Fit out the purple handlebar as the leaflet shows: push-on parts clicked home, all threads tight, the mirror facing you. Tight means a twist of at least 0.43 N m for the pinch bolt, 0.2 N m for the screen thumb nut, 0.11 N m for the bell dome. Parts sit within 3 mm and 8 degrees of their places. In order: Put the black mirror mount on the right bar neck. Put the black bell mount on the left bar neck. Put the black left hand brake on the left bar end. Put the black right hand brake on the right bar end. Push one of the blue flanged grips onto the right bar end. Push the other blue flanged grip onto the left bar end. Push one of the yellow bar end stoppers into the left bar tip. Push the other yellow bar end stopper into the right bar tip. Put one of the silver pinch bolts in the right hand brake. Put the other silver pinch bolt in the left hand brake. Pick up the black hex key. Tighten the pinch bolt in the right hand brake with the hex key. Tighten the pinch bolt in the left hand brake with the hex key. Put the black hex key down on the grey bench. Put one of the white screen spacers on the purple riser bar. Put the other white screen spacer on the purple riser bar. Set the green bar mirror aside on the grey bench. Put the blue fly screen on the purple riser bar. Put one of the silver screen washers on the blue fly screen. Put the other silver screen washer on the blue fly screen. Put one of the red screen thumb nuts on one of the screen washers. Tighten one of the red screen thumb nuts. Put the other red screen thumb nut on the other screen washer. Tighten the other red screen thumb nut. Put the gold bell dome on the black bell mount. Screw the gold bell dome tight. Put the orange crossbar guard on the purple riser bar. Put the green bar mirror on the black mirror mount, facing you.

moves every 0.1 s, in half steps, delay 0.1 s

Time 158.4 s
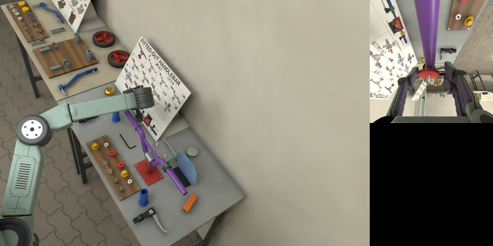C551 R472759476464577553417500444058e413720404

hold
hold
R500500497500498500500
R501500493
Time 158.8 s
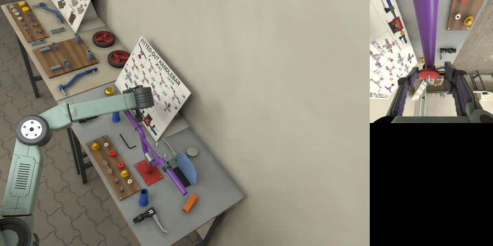C551 R472759475464577553417500444058e413720404

R503500487
R506500487
R508500488
R509500489
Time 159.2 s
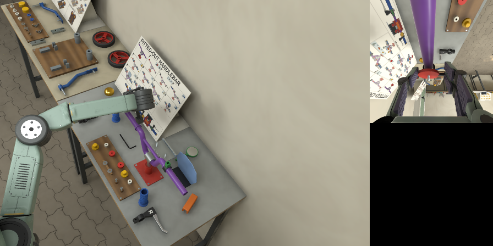C551 R472759473463576553418500443058e413720404

hold
hold
hold
hold
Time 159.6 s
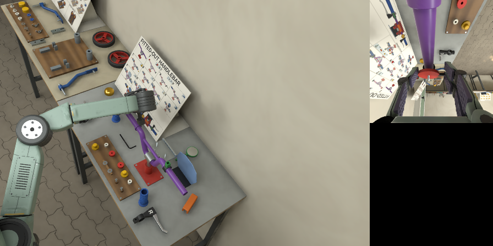C551 R474759472463577553418500443058e413719404

hold
R514500478
R530500454
R539500444
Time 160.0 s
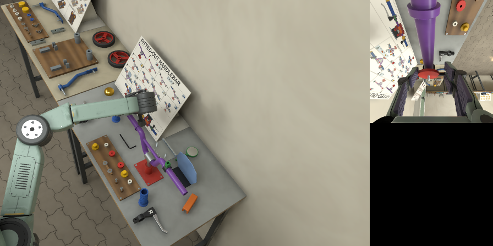C551 R476759469464577553418500443058e414719404

R538500445
R536500447
R536500447
R538500445
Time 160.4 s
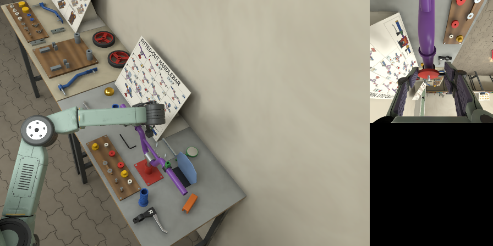C551 R483759459463576553418500443058e418718403

R535500448
R526500462
R517500475497498500500
R512496481494500498500
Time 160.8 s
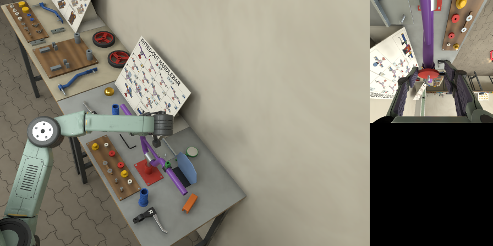C551 R490759448463576553418500443058e423717401

R512494481493502496500
R513492479491502495500
R516492476491502495500
R513490477
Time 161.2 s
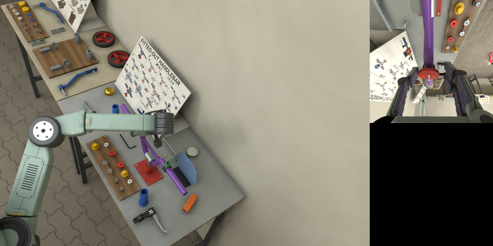C551 R491759447465579550418500443058e424717402

hold
hold
R502496494505502504500
R496500507513500509500
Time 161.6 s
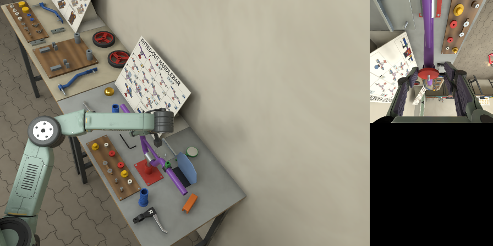C551 R491759447465580549418500442058e424717402

R495502509
R496500507
hold
R498500506502500501500
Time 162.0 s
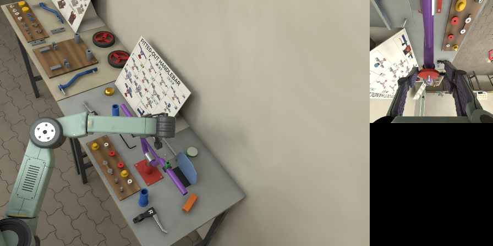C551 R491759447462576553418500442058e425716401

hold
R496500507502500501512
hold
hold
hold
